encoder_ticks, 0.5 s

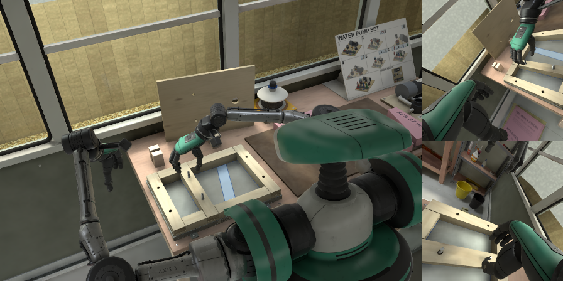R joints 104 2 -84 70 94 -57 -5, 526 203 106, 2 3 -100, 29 96 4, 45, tips 15 17 124, 21 77 125, 4 77 125, -12 77 122, -27 79 110. L joints 99 89 -58 97 104 -86 -15, 463 441 222, -3 1 -100, -89 45 4, 80, tips 15 1 125, 21 -94 125, 4 -94 126, -13 -95 121, -28 -95 107. Torso joints 189. Base. Camera -409 468 950, 75 -28 -60, -39 -92 -6
3233,2066,1089,2841,3114,1394,1987,45,15,17,124,21,77,125,4,77,125,-12,77,122,-27,79,110,3176,3056,1388,3147,3230,1066,1877,80,15,1,125,21,-94,125,4,-94,126,-13,-95,121,-28,-95,107,189,0,0,2048

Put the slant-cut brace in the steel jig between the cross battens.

3232,2063,1089,2838,3114,1394,1985,45,15,17,124,21,77,125,4,77,125,-12,78,122,-27,79,110,3176,3056,1388,3145,3230,1067,1875,80,15,2,124,21,-94,125,4,-94,126,-13,-95,121,-27,-95,107,189,2,12,2014
